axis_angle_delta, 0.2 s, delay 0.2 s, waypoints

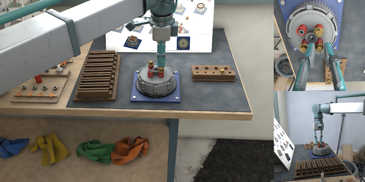R 678 -522 102, 0 0 -100, 100 0 0, 20. Base. Camera -12 -528 581, 74 10 -66, 9 -99 -5

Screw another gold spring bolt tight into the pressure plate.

position: 0.0 0.0 0.0; rotation: 0.00 0.00 1.00 11.3
base: 0.0 0.0 0.0
